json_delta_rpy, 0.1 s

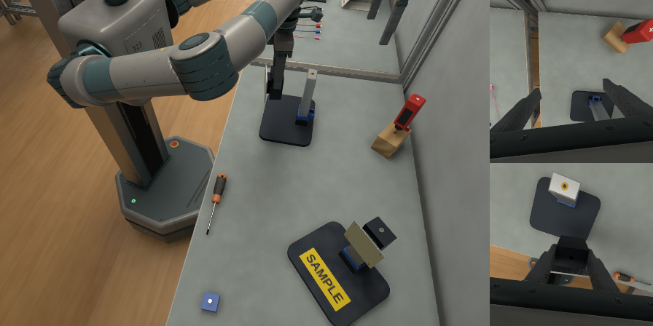R 512 93 232, -1 0 -100, 39 -92 0, 58. L 747 334 322, 0 0 -100, 43 -90 0, 128. Base. Camera 712 -632 850, -22 52 -83, 92 40 1

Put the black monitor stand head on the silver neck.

{"right": {"position": {"x": 14.8, "y": 11.5, "z": 13.2}, "rotation": {"roll": 0.0, "pitch": -0.1, "yaw": -2.2}, "grip": 0.37}}
